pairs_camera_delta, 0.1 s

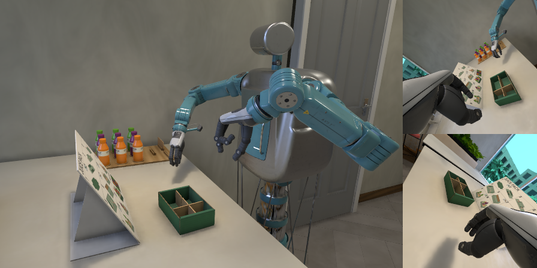R -108 126 1271, -4 98 17, -28 16 -95, 25, tips 15 27 125, 21 66 125, 4 67 125. L 69 45 721, -17 91 39, 75 38 -54, 17, tips 15 -24 124, 15 -70 125, 6 -43 74. Base. Camera 1408, 2 -96 -27

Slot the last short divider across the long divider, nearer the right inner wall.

R: position x=-17 y=-16 z=+54 rotation rx=+0.5 ry=+6.8 rz=+1.8 thumb thumb_x=+0 thumb_y=+0 thumb_z=+0 index index_x=+0 index_y=+0 index_z=+0 middle middle_x=+0 middle_y=+0 middle_z=+0 | L: position x=+0 y=+0 z=+0 rotation rx=-0.1 ry=+0.0 rz=-0.1 thumb thumb_x=+0 thumb_y=+0 thumb_z=+0 index index_x=+0 index_y=+0 index_z=+0 middle middle_x=+0 middle_y=+0 middle_z=+0 | base forward=+0 left=+0 turn_left=+0.0
